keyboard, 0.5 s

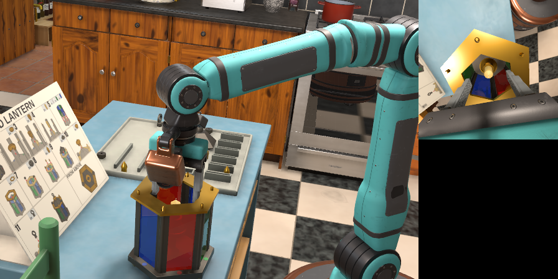R -22 555 1003, 0 100 0, 96 0 -26, 78. Camera 731, 3 39 92, 100 -8 0

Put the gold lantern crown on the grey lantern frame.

> f1 x10
